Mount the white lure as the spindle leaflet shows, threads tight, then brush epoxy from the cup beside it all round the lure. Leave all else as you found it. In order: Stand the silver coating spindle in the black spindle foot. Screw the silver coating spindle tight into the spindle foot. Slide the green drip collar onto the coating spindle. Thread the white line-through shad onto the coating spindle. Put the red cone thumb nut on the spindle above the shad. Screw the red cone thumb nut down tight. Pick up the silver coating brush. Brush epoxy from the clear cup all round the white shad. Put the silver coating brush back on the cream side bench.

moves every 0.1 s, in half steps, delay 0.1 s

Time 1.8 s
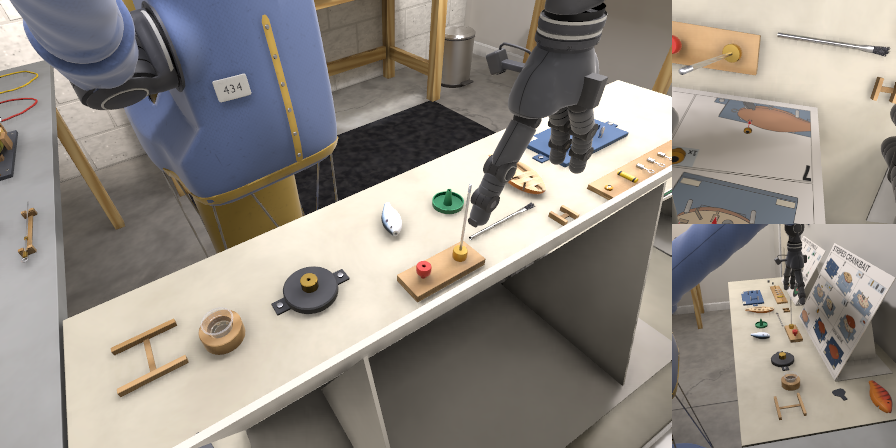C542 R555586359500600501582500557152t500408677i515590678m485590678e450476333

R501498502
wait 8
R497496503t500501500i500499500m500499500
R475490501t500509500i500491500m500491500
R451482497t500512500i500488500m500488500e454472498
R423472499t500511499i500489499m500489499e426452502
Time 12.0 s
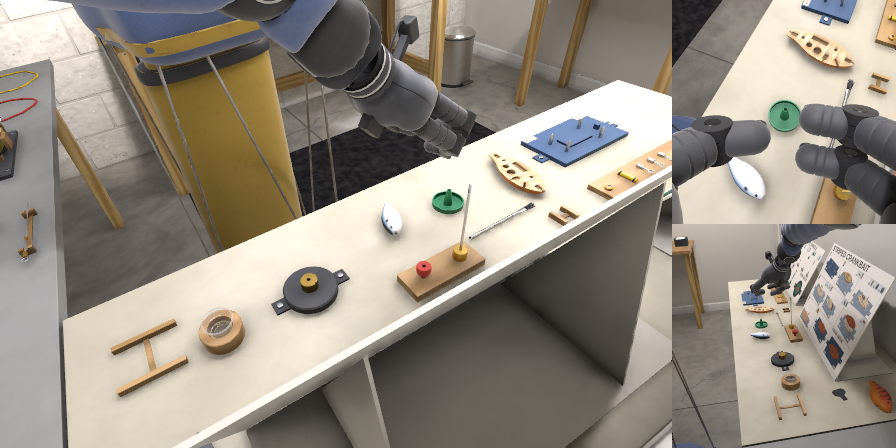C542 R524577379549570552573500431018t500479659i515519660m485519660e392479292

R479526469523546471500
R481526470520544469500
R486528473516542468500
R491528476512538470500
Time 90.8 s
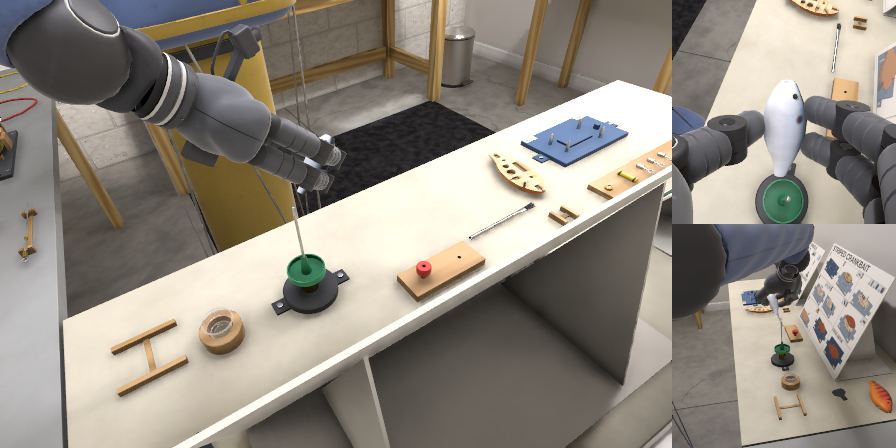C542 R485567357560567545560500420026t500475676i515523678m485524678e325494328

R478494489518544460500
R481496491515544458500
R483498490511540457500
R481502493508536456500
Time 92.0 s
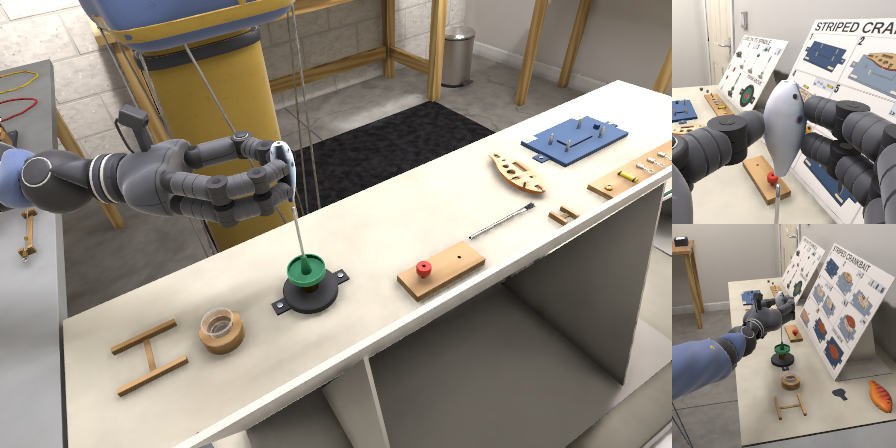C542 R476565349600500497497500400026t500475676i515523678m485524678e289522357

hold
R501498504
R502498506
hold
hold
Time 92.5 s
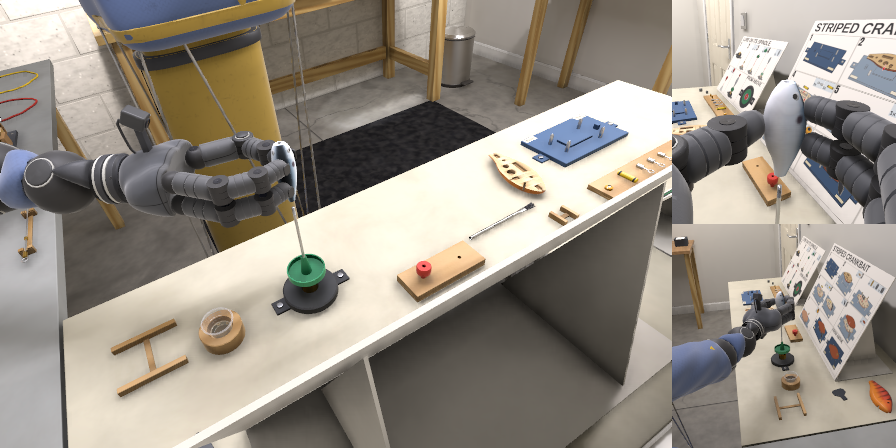C542 R476565349600500497497500400026t500475676i515523678m485524678e289522357

hold
R502506501502500501500
R502512501
R502510501
R501506502
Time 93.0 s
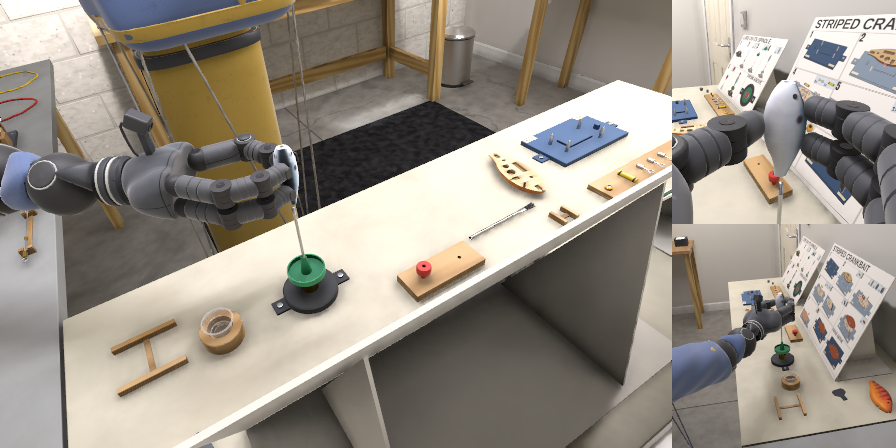C542 R476567349600500497497501400026t500475676i515523678m485524678e290523357

R501504502
R501504502
R501504502
R501506504
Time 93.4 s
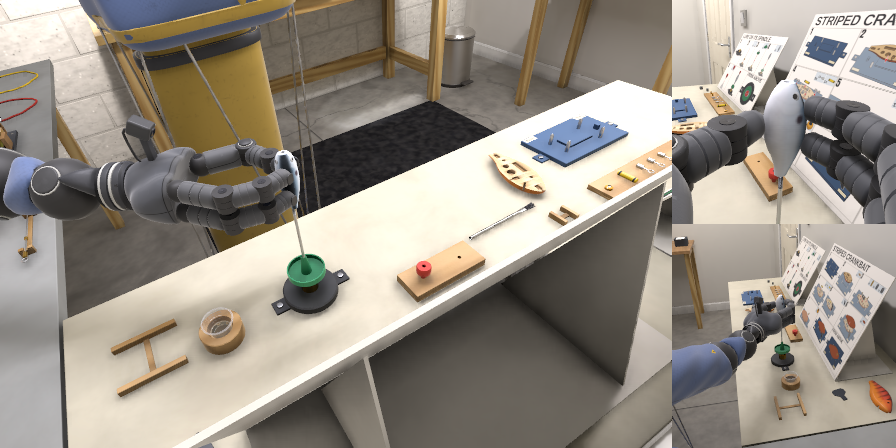C542 R476568349600500497497501400026t500475676i515523678m485524678e290524357

R501510504
R501514502
hold
hold
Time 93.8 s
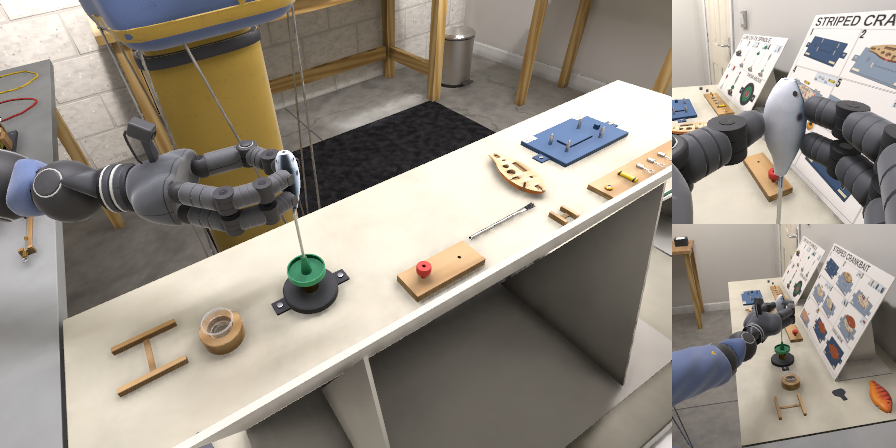C542 R476569349600500497497501400026t500475676i515523678m485523677e290524357

Rt500506499i500495499m500495499
Rt500504499i500496499m500496499
Rt500495504i500503503m500502503
Rt500495503i500504502m500503502
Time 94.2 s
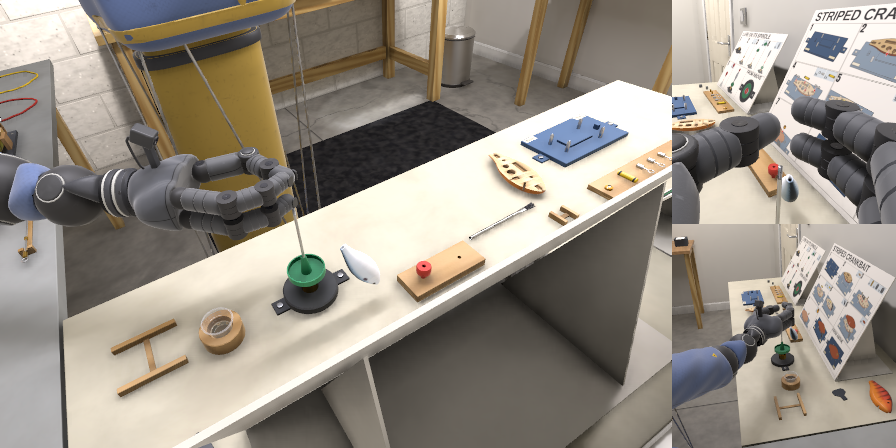C542 R476570349600500497497501400007t500486673i515514675m485516676e290525357

Rt500501500i500499500m500499500
Rt500498501i500502501m500501500
Rm500501501
hold
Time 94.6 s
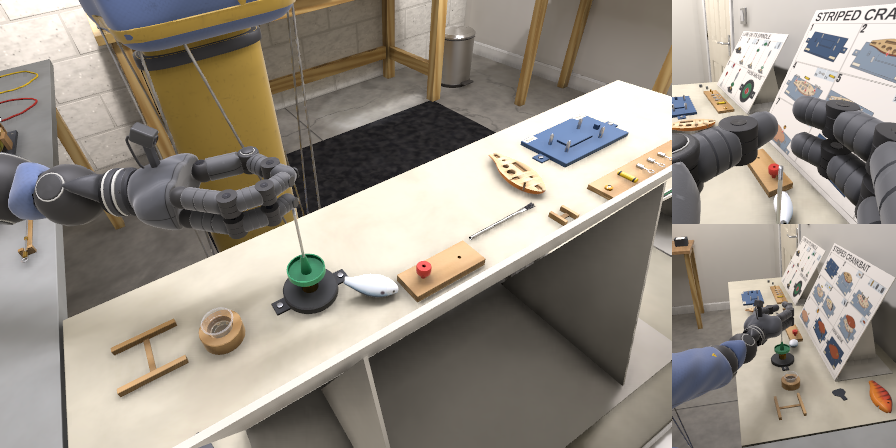C542 R476570349600500497497501400010t500484675i515516677m485516677e290525357

hold
hold
hold
R501498502499498502500t500499500i500501500
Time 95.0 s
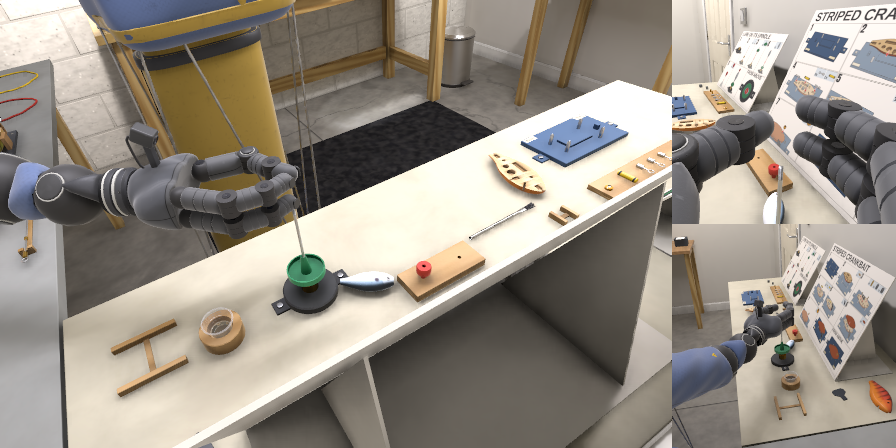C542 R476570349600500497497501400015t500481677i515518678m485518678e290525357

R505498496499488517500t500490500i500509500m500509500
R509496489498478530500t500482500i500518500m500517500
R512496484496470538500t500476500i500524500m500524500
R512496484493468541500t500481500i500520500m500520500
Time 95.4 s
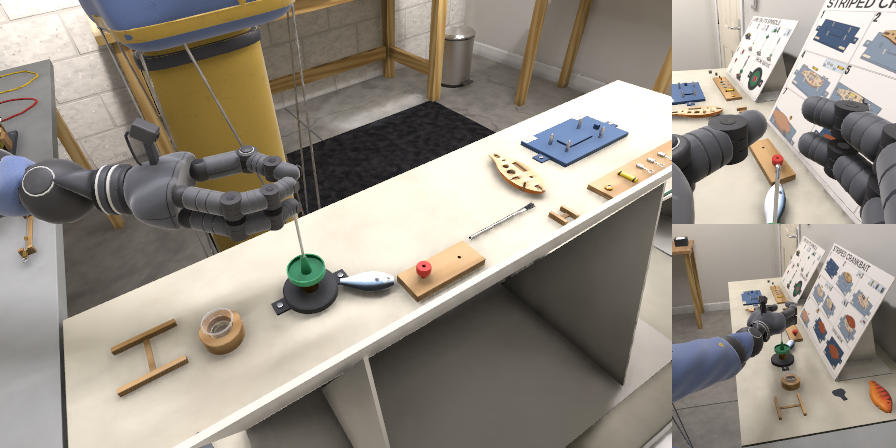C542 R477571348599511505505500400031t500472677i515526678m485526678e291520355

R512494484493468541500
R512492484491466540500
R517488485488462539500
R518486484486458537500
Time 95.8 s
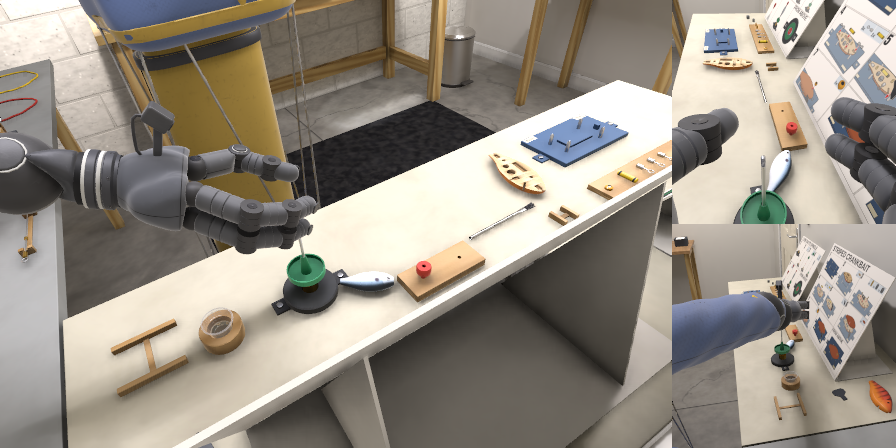C542 R480571345589538525527499404069t500453677i515545678m485545678e299509345

R519486486484458538500
R520484488479454537500
R522482490477452536500
R524478489474450534500
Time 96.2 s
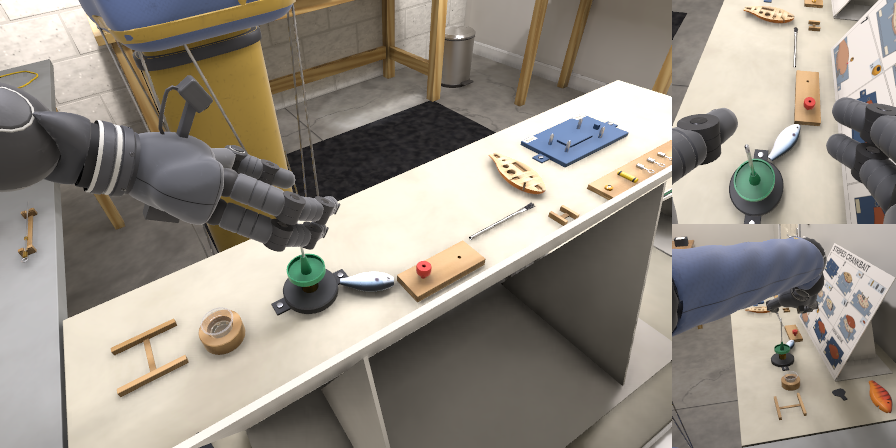C542 R482570342570559541551499414070t500453677i515545678m485545678e320498331

R525476493470446533500e663402444
R526476495463442531500e668388455
R526474497460438528500e670380471
R527472501455432525500e673382487
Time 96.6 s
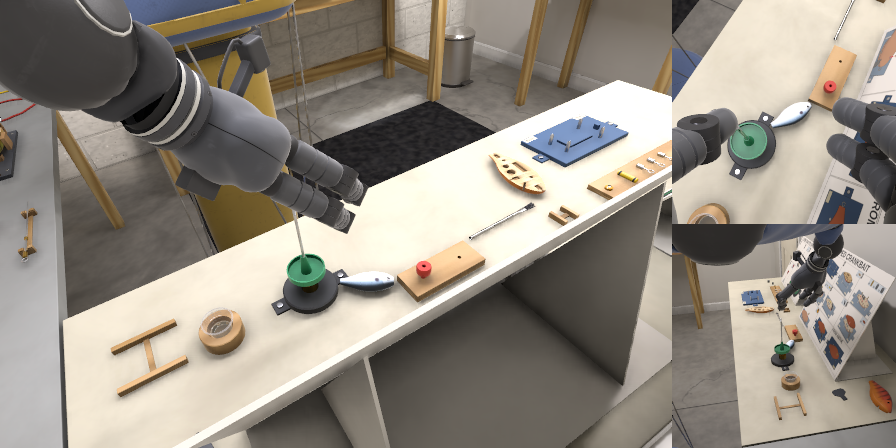C542 R486567339534582546583498444070t500453677i515545678m485545678e350479320

R532468501452424520500
R534472503462414511500
R532478503476406505500
R531488506486402502500e621434524
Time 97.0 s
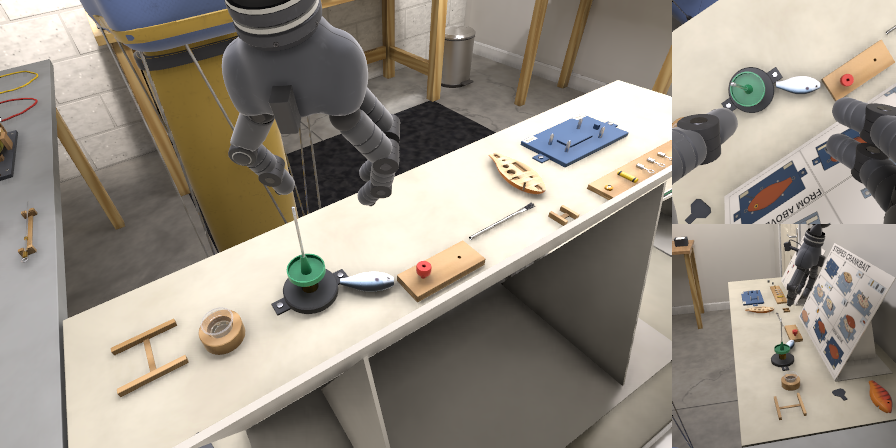C542 R491563338503596528600498495070t500453677i515545678m485545678e382457319

R532500512492402500500e616444528
R530510517494402500500e601458528
R524520518493402498500e582468525
R516526518495404495500e562476522
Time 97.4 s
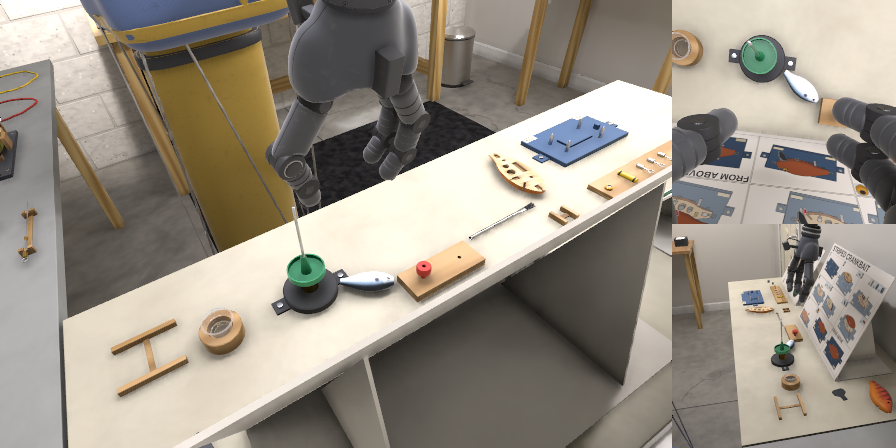C542 R497563339487598518578499563070t500453677i515545678m485545678e405445324

R511526516496402495500e552476521
R506528515497402497500
R508528514496404495500
R508530514498404494500
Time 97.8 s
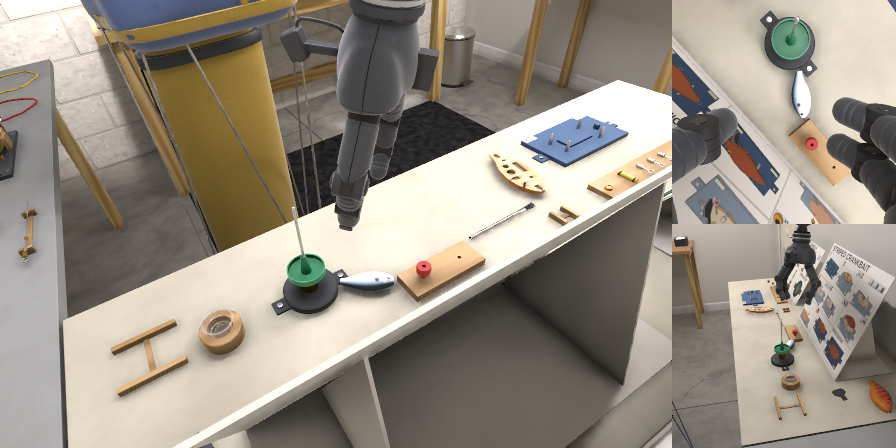C542 R500569342482598503517500599070t500453677i515545678m485545678e416439329

R506530515500404494500e510486507
R502530514503406495500e500502500
R501528512503406495500e490512493
R501530510503408495500e488510493
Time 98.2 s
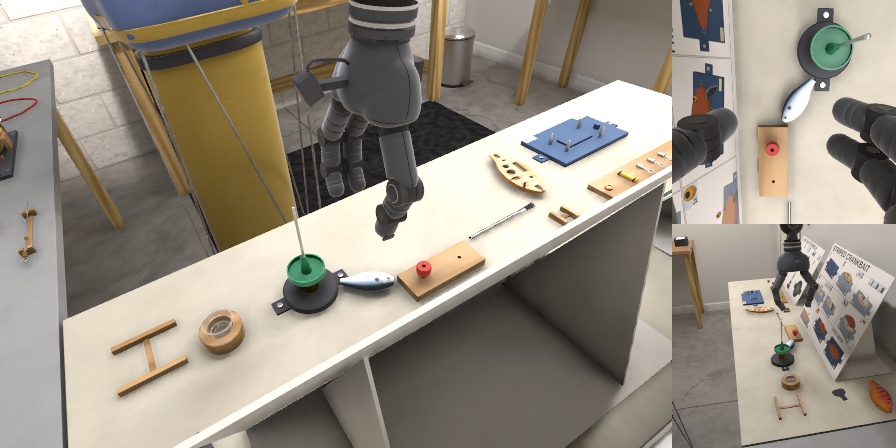C542 R501575344487599494456500590070t500453677i515545678m485545678e419437330

R501530510503404497500e491502496
R503530512505404496500e491502496
R503530512506404498500e488502495
R501530510506406498500e491504496
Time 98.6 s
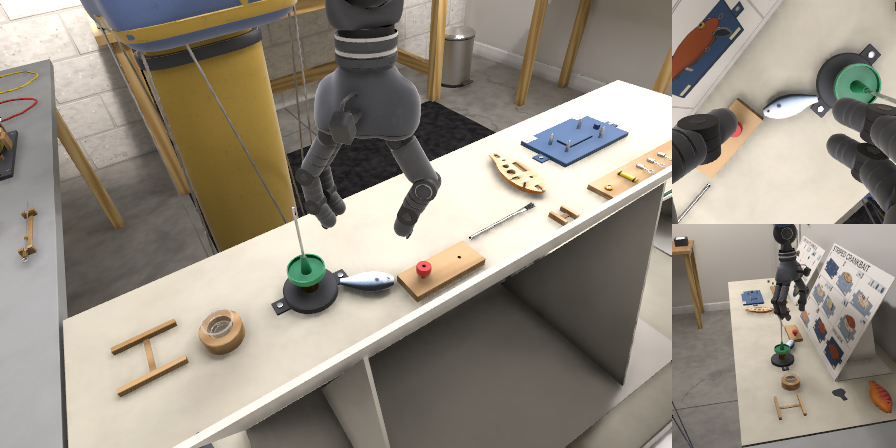C542 R501582345495599490408499539070t500453677i515545678m485545678e418437330

R500532508506404500500e495504497
R500530508504404501500
R500530508504404501500
R501530510505402503500e516500506
